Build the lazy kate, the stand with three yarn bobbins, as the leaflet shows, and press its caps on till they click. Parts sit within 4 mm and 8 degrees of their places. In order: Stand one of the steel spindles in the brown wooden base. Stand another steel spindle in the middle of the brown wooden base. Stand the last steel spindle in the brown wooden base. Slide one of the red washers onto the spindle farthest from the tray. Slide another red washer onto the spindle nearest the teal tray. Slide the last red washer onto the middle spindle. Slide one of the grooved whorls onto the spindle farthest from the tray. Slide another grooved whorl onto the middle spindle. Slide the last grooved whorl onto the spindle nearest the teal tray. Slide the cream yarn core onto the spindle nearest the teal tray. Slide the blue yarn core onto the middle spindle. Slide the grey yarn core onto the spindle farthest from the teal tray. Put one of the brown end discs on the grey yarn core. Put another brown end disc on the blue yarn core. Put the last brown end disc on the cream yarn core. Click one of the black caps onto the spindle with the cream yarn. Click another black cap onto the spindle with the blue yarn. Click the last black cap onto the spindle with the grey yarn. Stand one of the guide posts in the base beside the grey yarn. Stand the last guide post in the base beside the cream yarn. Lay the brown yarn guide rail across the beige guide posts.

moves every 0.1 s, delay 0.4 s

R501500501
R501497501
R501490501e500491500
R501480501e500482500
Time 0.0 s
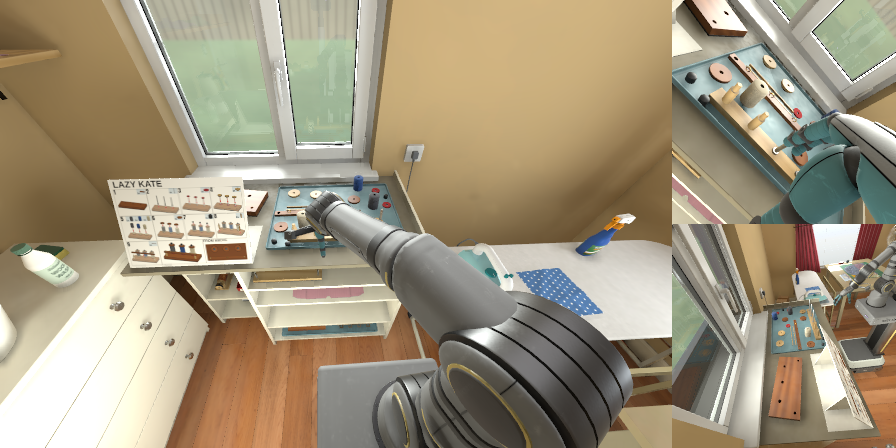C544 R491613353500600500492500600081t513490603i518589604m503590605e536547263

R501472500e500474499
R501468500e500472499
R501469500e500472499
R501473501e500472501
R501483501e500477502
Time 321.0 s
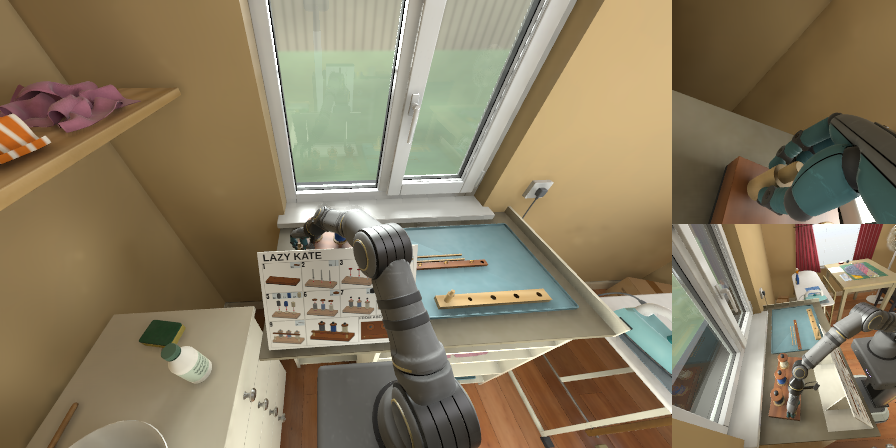C544 R466662389497600499412498548015t513525605i518554605m503552605e521578318

Ri500503500
Rm500502500
hold
hold
hold
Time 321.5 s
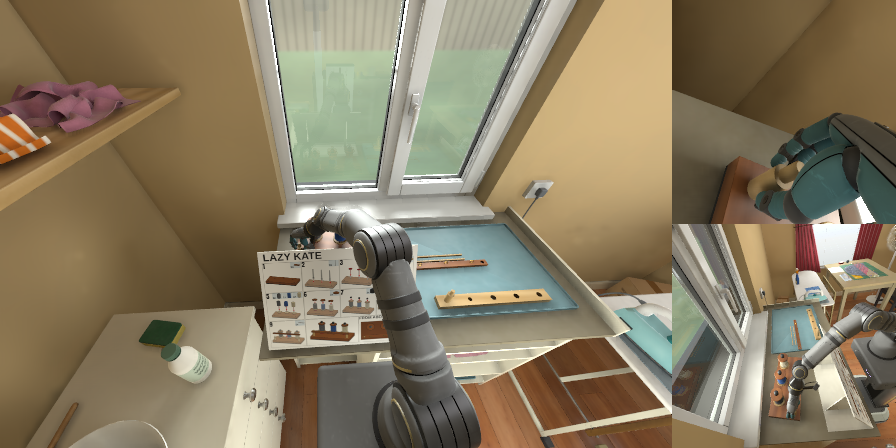C544 R466663389497600499412498548025t513521605i518559605m503558605e521578318

R501488500
R501475500
R501456500
R502444500
R504435500
R509433498t500499500i499501500m500501500
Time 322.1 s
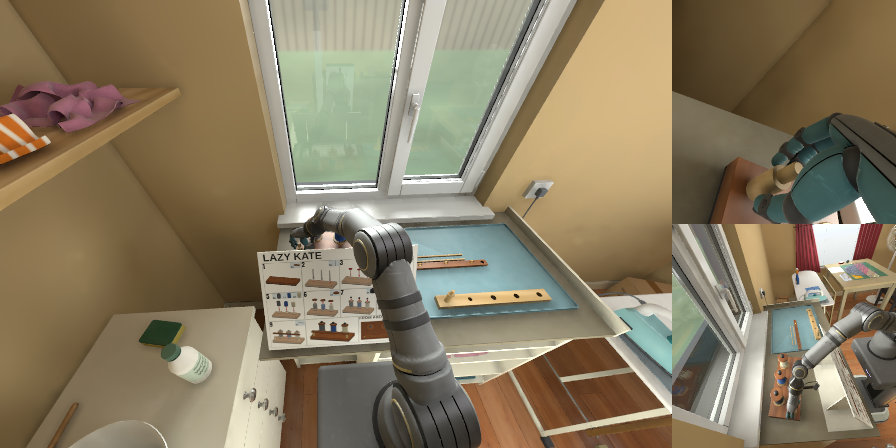C544 R466661389497600498412498548028t513519605i518560605m503559605e521578318

R523438494
R538448491
R554464488
R563479486500501500500
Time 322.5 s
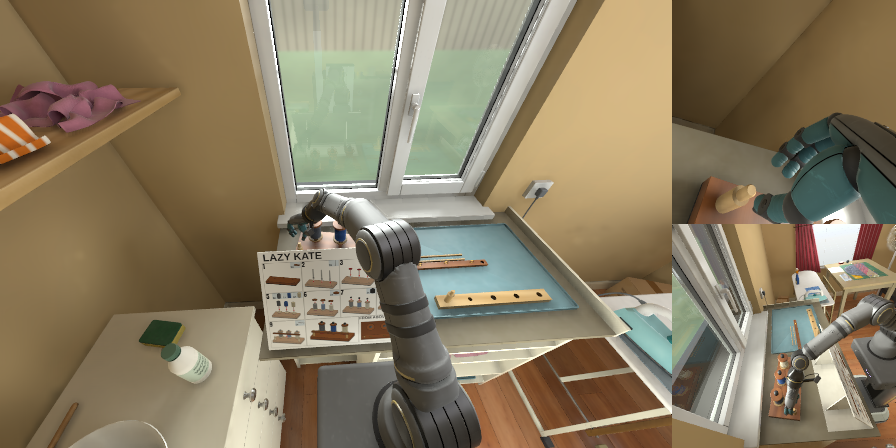C544 R466643389497600499412498548028t513519605i518560605m503560605e522571313

R568491484
R570497483
R571499483
R571500484499501499500
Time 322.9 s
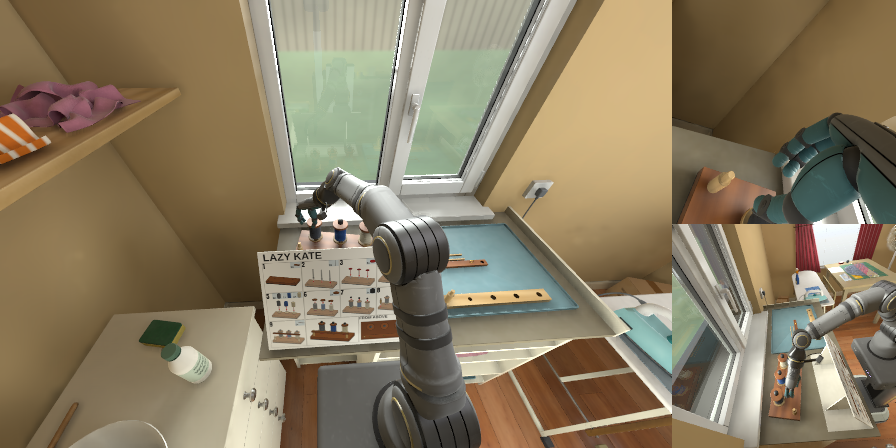C544 R479627387497600499412497548030t513518605i517560605m503560605e527562306

R570500484
R570500484
R570500483500501499500
R570500483
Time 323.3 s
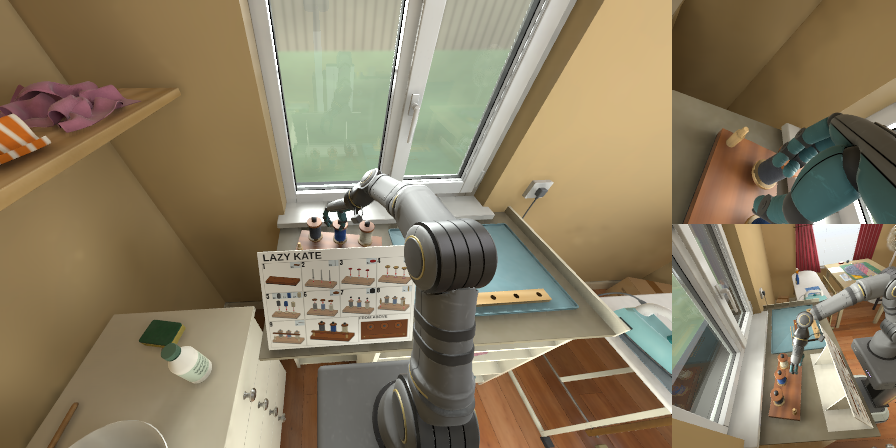C544 R501625381496600500413497549030t513518605i517560605m503560605e536556298

R570501482
R569503480
R568505477499501499500
R566507474
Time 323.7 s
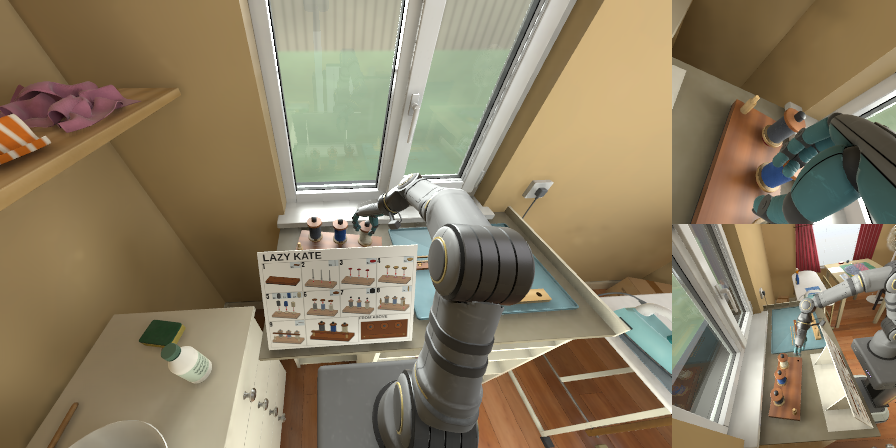C544 R525625376497600500413498550030t513518605i517560605m503560605e541553293

R564510471500502499500
R562512468
R559515465500501499500
R557517462500501499500e512503500
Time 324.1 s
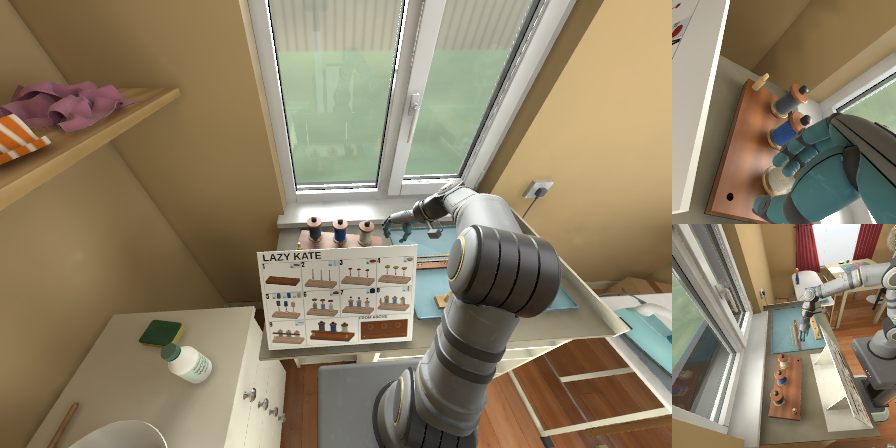C544 R547626369498600500414498551030t513518605i517560605m503560605e546552291

R556519461500502499500
R554522461
R548530465499502499500
R539539470
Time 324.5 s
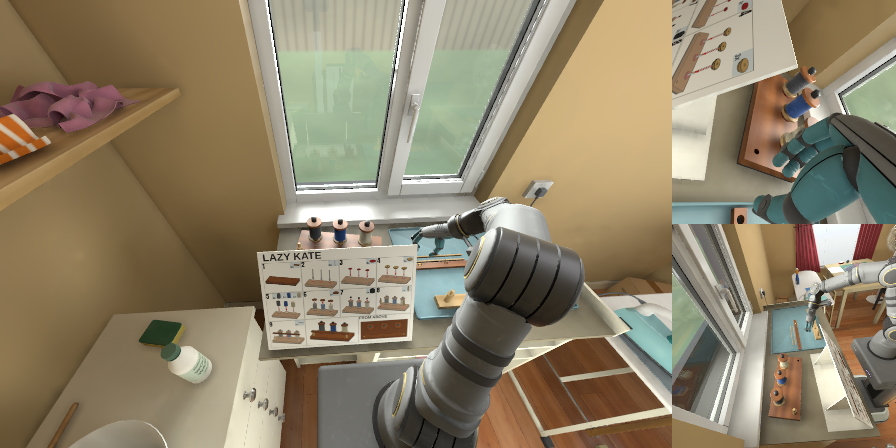C544 R568630359499600500415499552030t513518605i517560605m503560605e551553289

R526542480
R514539489500500499500
R506526496
hold
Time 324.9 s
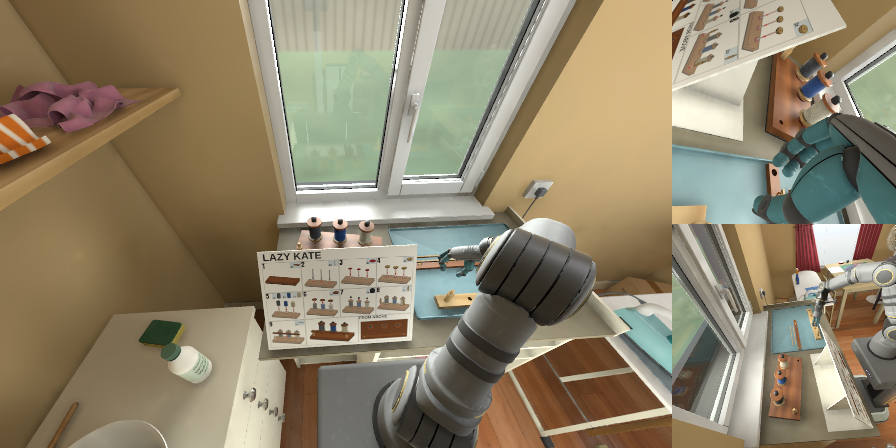C544 R586638347499600500416499554030t513518605i517560605m503560605e556554290

hold
hold
R499500501
hold
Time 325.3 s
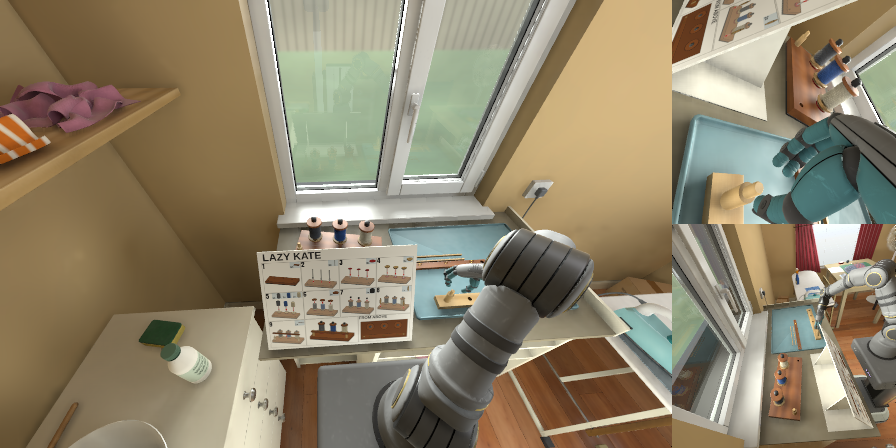C544 R591650343500600500416499554030t513518605i517560605m503560605e562558294

hold
hold
R499500501
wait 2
R499506501
R499513500
R500522500
R500527500
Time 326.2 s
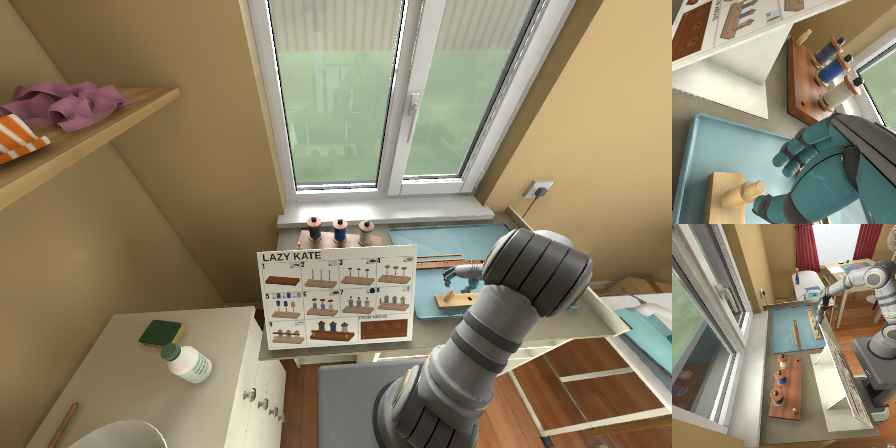C544 R590651343500600500416500554030t513518605i517560605m503560605e562559295

R500528501
R500525501
R500516500
R500508500
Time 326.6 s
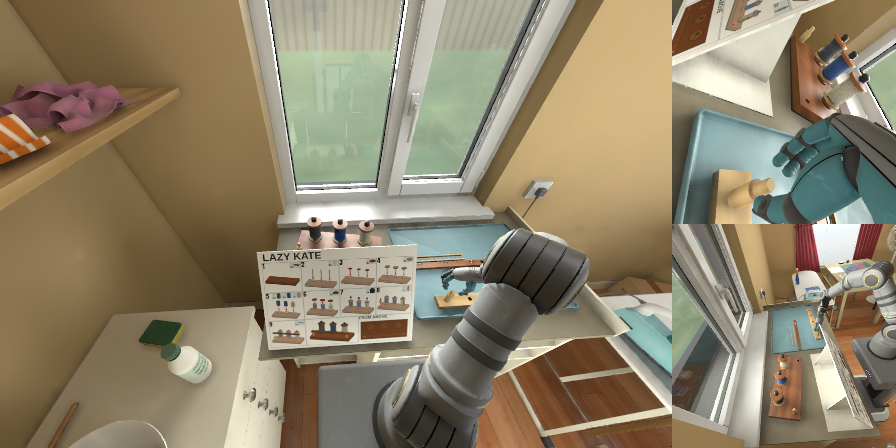C544 R590655343500600500416500554030t513518605i517560605m503560605e563560296

hold
Rt500504500i500497500m500498500
Rt500506500i500495500m500495500
hold
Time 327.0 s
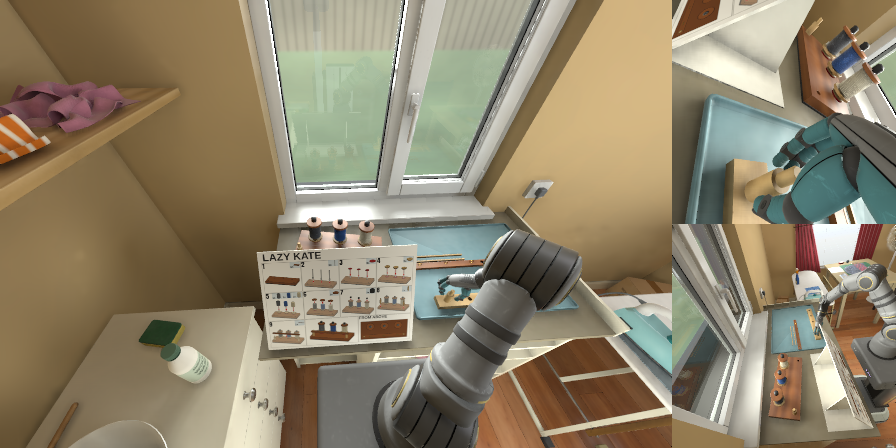C544 R590663343500600500416500554030t513518605i517560605m503560605e566563299

Rt500505500i500495500m500495500
Rt500505500i500495500m500495500
Rt500505500i500495500m500495500
Rt500501500m500495500
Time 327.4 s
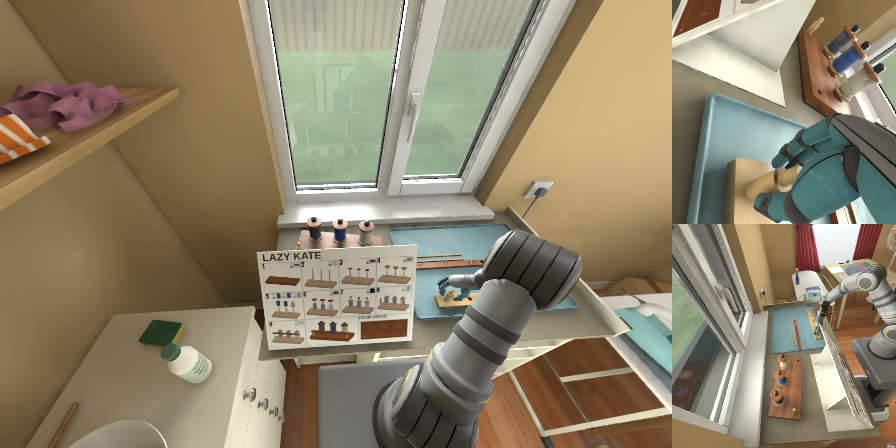C544 R590663343500600500416500554023t513522605i517557605m503558605e566563299

Rt500503499m501500500
Rt500509497i500495498m500499499
Rt501514496i500493498m500498499
Rt501514495i500492497m500497498
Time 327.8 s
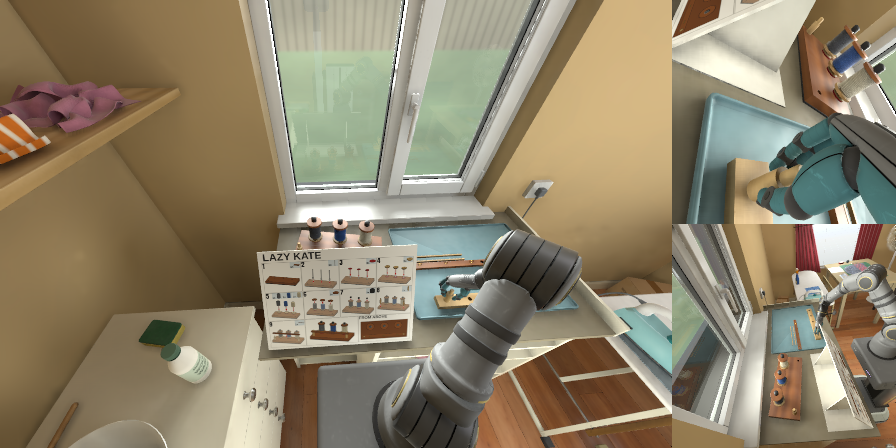C544 R590663343500600500416500554015t513525605i517553606m503553605e566563299

Rt501513496m500496498
Ri500491497m500495498
hold
Ri499491497
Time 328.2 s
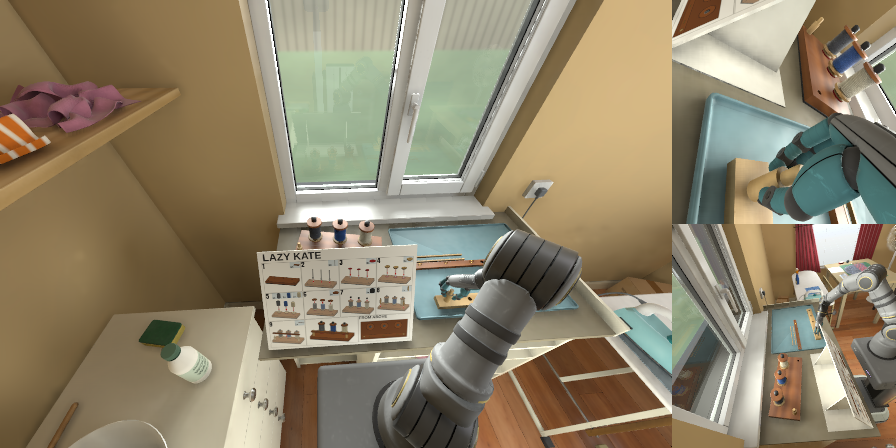C544 R590663343500600500416500554014t513527604i518553606m503553605e566563299

hold
hold
R500491500
R500482500
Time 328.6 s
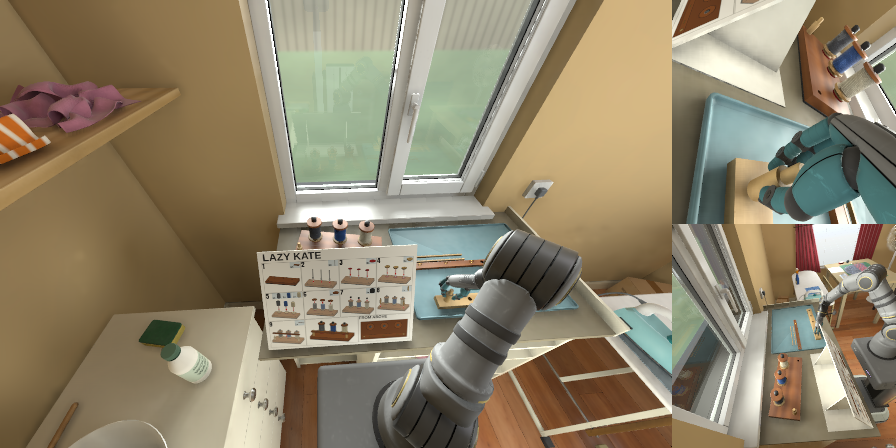C544 R590663343500600500416500554013t513527604i518552605m503552605e566563299

R500471501
R500464501
R498455503
R493450505
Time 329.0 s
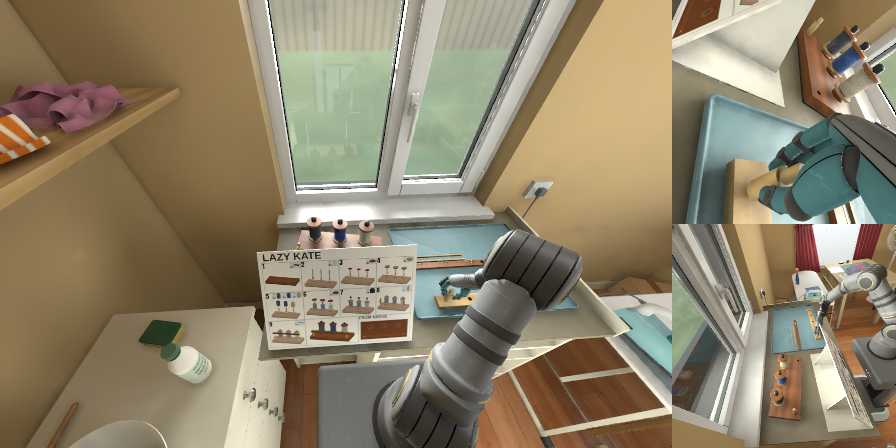C544 R590662343500600500416500554013t513527604i518552605m503552605e566563299

R482458513499495500500
R470473522499490500500
R459491531499485500500
R452502537500484500500
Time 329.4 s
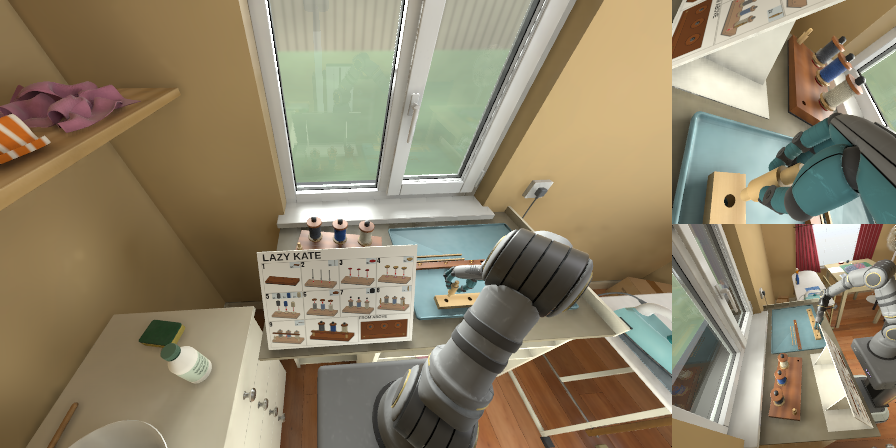C544 R590649343500600501416500554013t513527604i518552605m503552605e562559295

R448509539500483501500
R447510540500483501500
R447511539500483501500
R447511539501483500500
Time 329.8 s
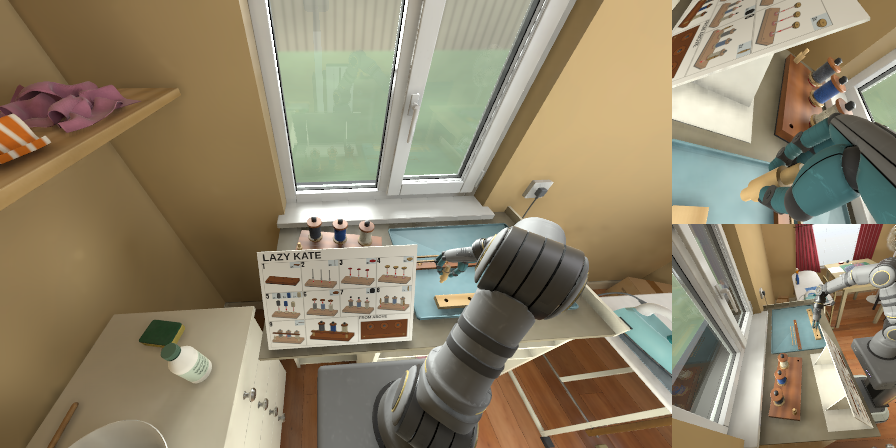C544 R580641350500600500410501544013t513527604i518552605m503552605e557556293

R447511539501483500500
R447510539501483500500
R450510537500484500500
R454510534500486500500
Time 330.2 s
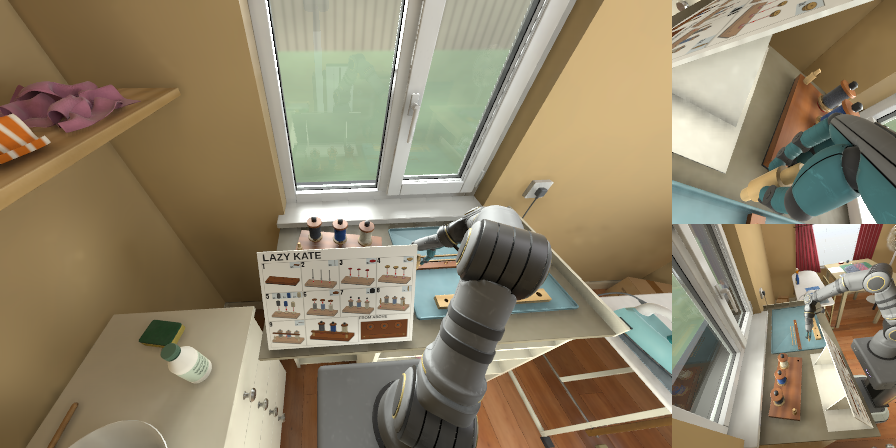C544 R562644363500600499403500526013t513527604i518552605m503552605e555559300

R465513526501489500500
R476515518501492501500e491518518
R487512509
hold
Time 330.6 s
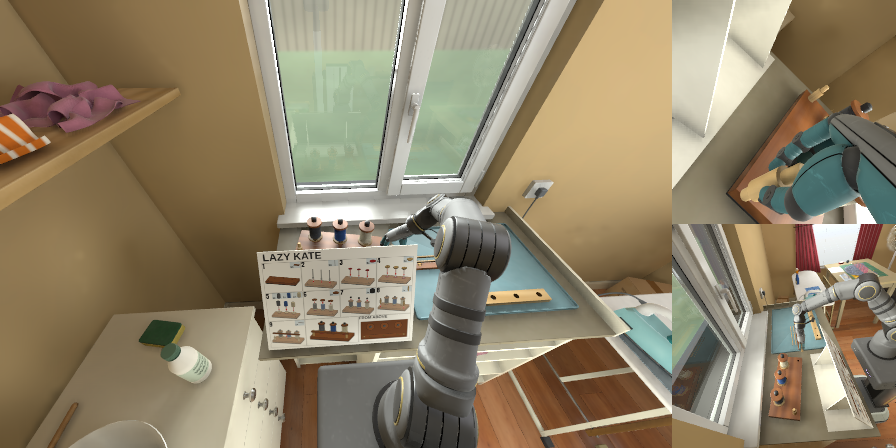C544 R545648376500600499400500507013t513527604i518552605m503552605e552565309

R499502501
hold
hold
hold
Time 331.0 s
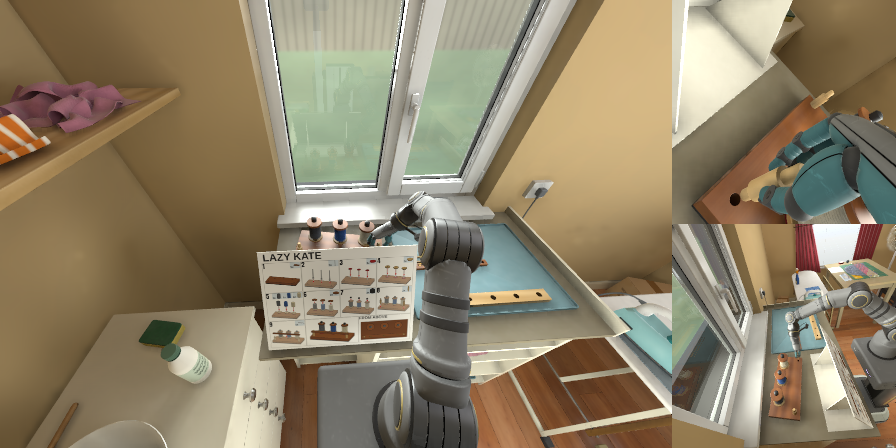C544 R537652381500600500400500498013t513527604i518552605m503552605e549572316

hold
Rt502512497m501496499
R501499499
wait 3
R501500500
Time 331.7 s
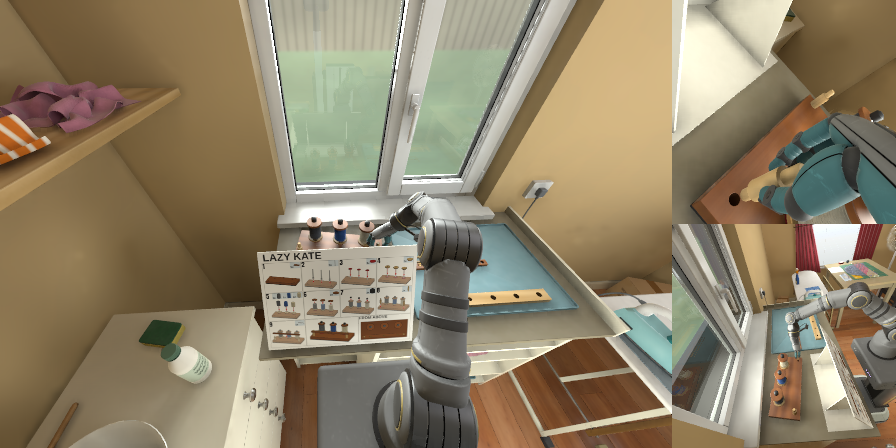C544 R537653382500600500400500498013t513527604i518552605m503552605e548572316

R501502500
R501504500501500500500
R501506500
R501507500502500501500
R501507500
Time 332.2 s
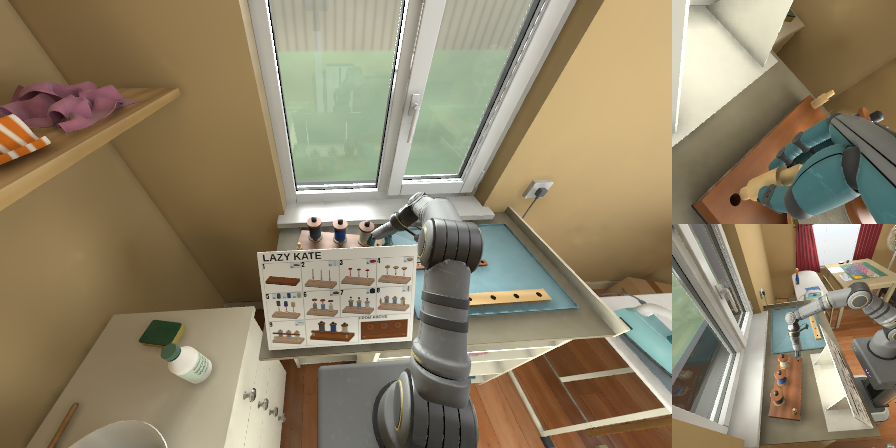C544 R537653381500600500400500498013t513527605i518552605m503552605e548572316

R501507500502500502500
R501507500
R501508500
R501508500
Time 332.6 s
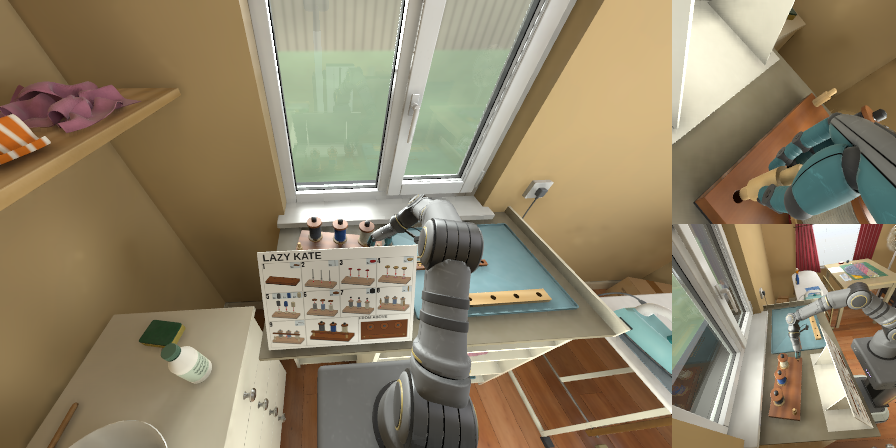C544 R537655381499600501400499498013t513527605i518552605m503552605e549573316

R501507500
R501507500
R500507500
R500507500
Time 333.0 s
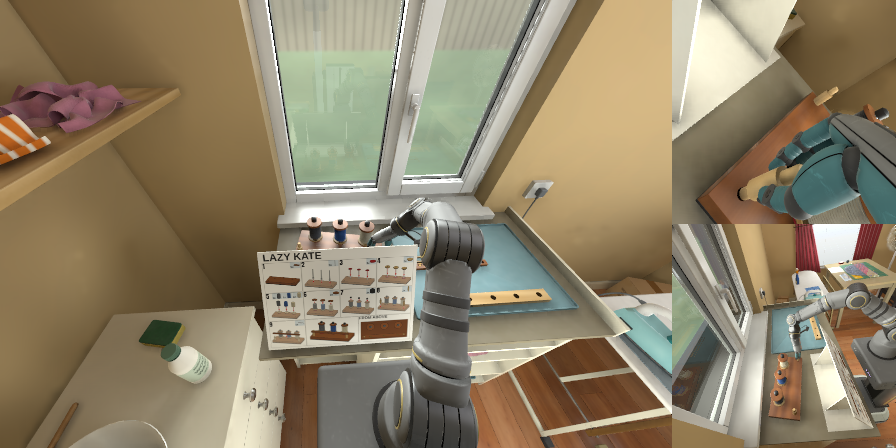C544 R537657381498600503400498498013t513527605i518552605m503552605e550573317

R500507500
R500507500
R501507500
R501506500
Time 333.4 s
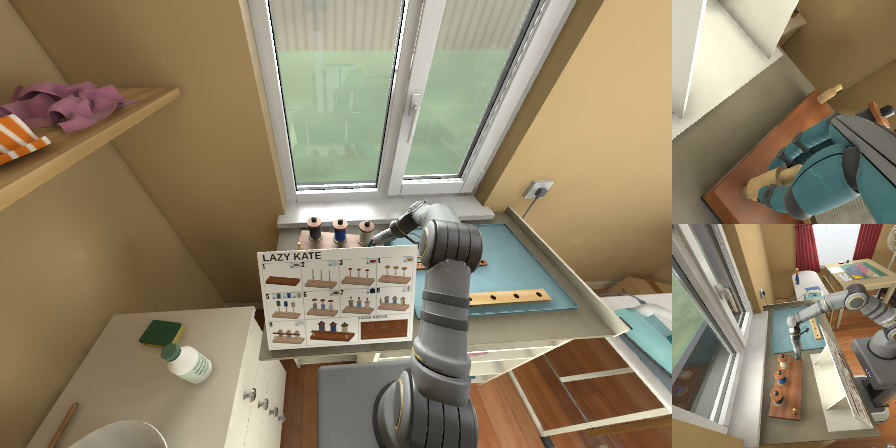C544 R538660381498600503400498498013t513527605i518552605m503552605e550575318

R501504500
hold
R500500500
hold
